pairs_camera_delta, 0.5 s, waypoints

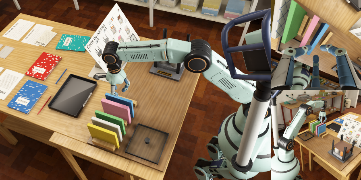R -84 1 1290, 5 62 78, 38 -74 56, 30, tips 0 -23 147, 20 11 146, -20 12 147. Base. Camera 1257, -6 -59 -80

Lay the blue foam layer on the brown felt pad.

position x=+5 y=+34 z=+51 rotation rx=+0.2 ry=+0.6 rz=+0.6 grip=+1 thumb thumb_x=+0 thumb_y=+0 thumb_z=+0 index index_x=+1 index_y=+1 index_z=+1 middle middle_x=+0 middle_y=+1 middle_z=+0 | base forward=+0 left=+0 turn_left=+0.0
